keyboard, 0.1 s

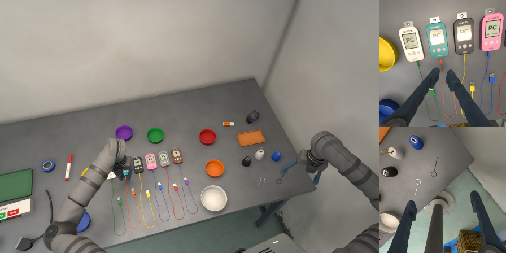R 501 1034 470, 0 100 0, 94 0 -33, 124. L -248 1161 505, 0 100 -1, 100 0 -3, 16. Camera 1227, 3 83 56, 100 -4 0

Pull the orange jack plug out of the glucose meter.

R> d1 L> a1 f2 w2 q3
